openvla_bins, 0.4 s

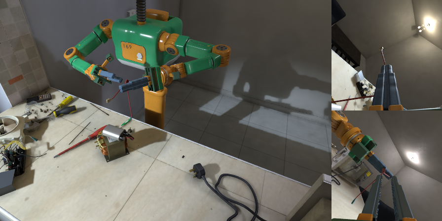R -175 -114 751, 61 23 -76, -67 -37 -65, 20. L -131 -70 666, -77 33 -54, -15 -92 -35, 0. Camera 681, 5 -78 -63

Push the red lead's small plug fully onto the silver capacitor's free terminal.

130 130 126 126 129 129 63 123 123 128 128 126 131 0
